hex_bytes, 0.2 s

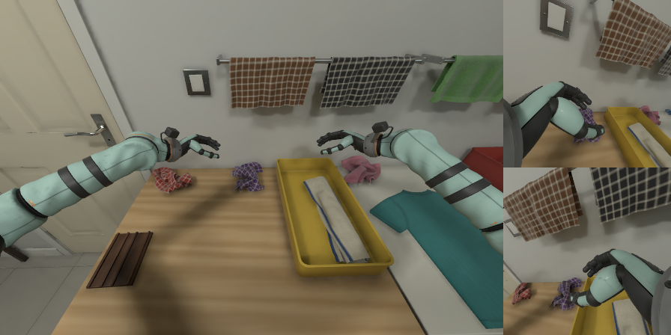R 217 295 477, -87 48 10, 11 0 99, 43, tips 13 12 104, 18 67 106, 4 67 105. L -109 306 471, 88 47 10, 11 -1 -99, 43, tips 13 -12 105, 18 -67 106, 3 -67 106. Base. Head 0 30. Camera 561, 0 62 78, 100 0 0

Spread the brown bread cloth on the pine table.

8578B980373E8E586F78E8008008008008008008008008008587017FB8C88C77AE78C800800800800800800800800800800800800800800
